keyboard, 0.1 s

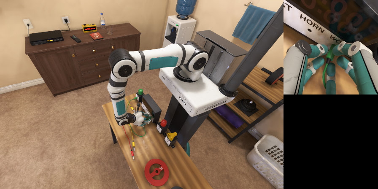R 97 880 564, 71 58 40, 31 26 -92, 25, tips 0 -22 146, 19 -6 146, 12 16 146, -12 17 146, -20 -7 146. Base. Camera 931, 5 73 68, 100 -6 0

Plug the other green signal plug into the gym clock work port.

> a1 r1 s1 z17 ring 1 -1 0 little 1 1 0
